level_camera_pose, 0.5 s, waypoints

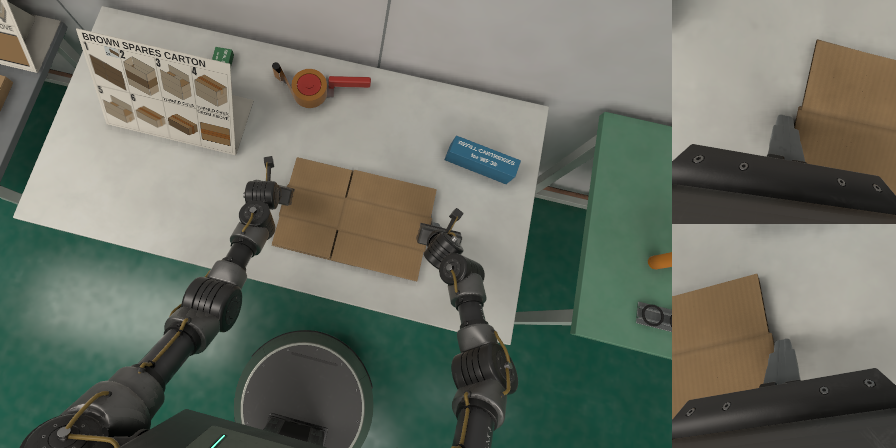R 287 1247 265, 12 87 48, 97 0 -25, 0. L -170 1257 379, 8 94 34, 97 0 -25, 0. Base. Camera 1271, 0 98 22, 100 0 0
R572812316512587548597500475000 L458814345508594534597500475000 B500500500

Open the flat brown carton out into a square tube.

R568813317 L459814344509594534597500475000
